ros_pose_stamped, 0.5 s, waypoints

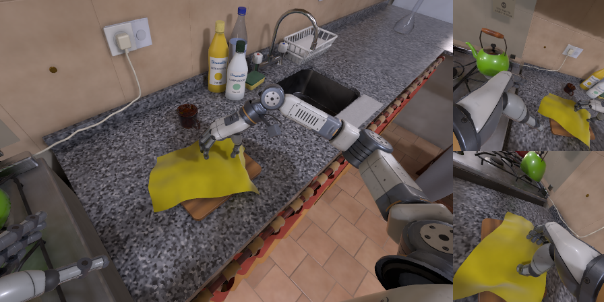R 505 -177 105, 0 14 -99, 56 82 12, 64, tips 15 7 124, 21 86 125, 4 86 125, -13 87 122, -27 89 109. L 416 189 289, 28 -75 -60, -93 -36 1, 96, tips 15 12 123, 21 -106 124, 4 -106 125, -13 -107 122, -28 -104 102. Camera 214 109 612, 44 -47 -77, -67 -74 7
right_pose: {position: {x: 0.5047, y: -0.1766, z: 0.1051}, orientation: {x: -0.290, y: -0.955, z: -0.067, w: 0.019}}
right_gripper: {position: 0.0644}
right_thumb: {thumb_x: 0.0149, thumb_y: 0.0069, thumb_z: 0.1242}
right_index: {index_x: 0.0213, index_y: 0.0861, index_z: 0.1254}
right_middle: {middle_x: 0.0036, middle_y: 0.0864, middle_z: 0.1255}
right_ring: {ring_x: -0.0125, ring_y: 0.0867, ring_z: 0.1218}
right_little: {little_x: -0.0273, little_y: 0.0889, little_z: 0.1092}
left_pose: {position: {x: 0.4163, y: 0.1894, z: 0.2895}, orientation: {x: 0.739, y: -0.505, z: 0.365, w: 0.255}}
left_gripper: {position: 0.0960}
left_thumb: {thumb_x: 0.0150, thumb_y: 0.0120, thumb_z: 0.1231}
left_index: {index_x: 0.0211, index_y: -0.1056, index_z: 0.1242}
left_middle: {middle_x: 0.0040, middle_y: -0.1062, middle_z: 0.1253}
left_ring: {ring_x: -0.0126, ring_y: -0.1069, ring_z: 0.1215}
left_little: {little_x: -0.0281, little_y: -0.1044, little_z: 0.1022}

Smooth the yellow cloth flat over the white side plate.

right_pose: {position: {x: 0.4994, y: -0.2046, z: 0.1129}, orientation: {x: -0.158, y: -0.983, z: -0.091, w: -0.024}}
right_gripper: {position: 0.0647}
right_thumb: {thumb_x: 0.0150, thumb_y: 0.0070, thumb_z: 0.1241}
right_index: {index_x: 0.0213, index_y: 0.0864, index_z: 0.1254}
right_middle: {middle_x: 0.0036, middle_y: 0.0866, middle_z: 0.1255}
right_ring: {ring_x: -0.0125, ring_y: 0.0869, ring_z: 0.1218}
right_little: {little_x: -0.0272, little_y: 0.0887, little_z: 0.1093}
left_pose: {position: {x: 0.4161, y: 0.1895, z: 0.2894}, orientation: {x: 0.739, y: -0.505, z: 0.365, w: 0.255}}
